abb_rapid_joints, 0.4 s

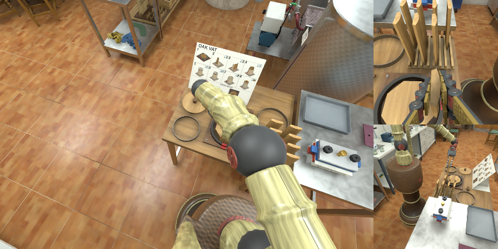R joints -45 -1 86 44 146 -82 135, 462 220 995, 10 -69 -72, -97 -23 8, 14. Torso joints 294. Base. Camera 29 229 1764, 37 23 -90, 53 -85 0
MoveAbsJ [-45.5,-0.6,85.6,44.3,146.0,-82.3,134.8], vmax, fine, tool0;
g_MoveTo 13.6;
Set_torso [294.0];
Set_base [0.0,0.0,0.0];

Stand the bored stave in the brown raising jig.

MoveAbsJ [-45.5,1.1,85.8,43.8,145.9,-81.1,135.6], vmax, fine, tool0;
g_MoveTo 0.4;
Set_base [0.1,0.0,0.0];
